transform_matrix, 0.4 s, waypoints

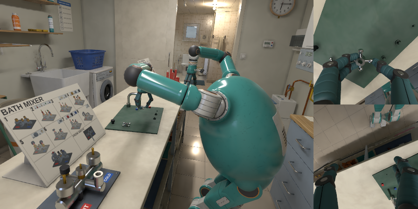R 345 -239 200, 0 -1 -100, 4 100 -1, 126, tips 0 -75 146, 12 74 147, -12 74 147. L 521 57 97, 2 2 -100, -51 -86 -3, 29, tips 0 22 145, 12 -24 146, -12 -23 146. Base. Camera -151 974 501, 50 -80 -33, -84 -54 5
right matrix: -0.999 0.036 0.001 0.345 0.036 0.999 -0.011 -0.239 -0.001 -0.011 -1.000 0.200; gripper: 0.126; thumb: 0.000 -0.075 0.146; index: 0.012 0.074 0.147; middle: -0.012 0.074 0.147
left matrix: 0.858 -0.512 0.023 0.521 -0.513 -0.858 0.024 0.057 0.007 -0.032 -0.999 0.097; gripper: 0.029; thumb: 0.000 0.022 0.145; index: 0.012 -0.024 0.146; middle: -0.012 -0.023 0.146
base: 0.000 0.000 0.000

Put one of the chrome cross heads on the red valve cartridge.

right matrix: -0.999 0.036 0.002 0.345 0.036 0.999 -0.012 -0.239 -0.003 -0.012 -1.000 0.201
left matrix: 0.940 -0.341 0.005 0.470 -0.341 -0.940 0.030 0.199 -0.005 -0.029 -1.000 0.118; gripper: 0.014; thumb: 0.000 0.011 0.141; index: 0.012 -0.014 0.144; middle: -0.012 -0.013 0.144
